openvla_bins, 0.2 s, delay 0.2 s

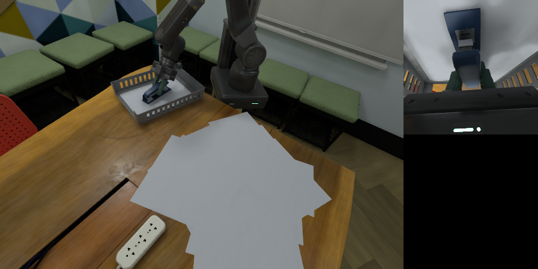R -211 -204 926, -41 87 28, 80 49 -33, 27. Camera 1370, 10 -66 -74

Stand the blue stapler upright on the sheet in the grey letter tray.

128 128 128 128 128 128 138
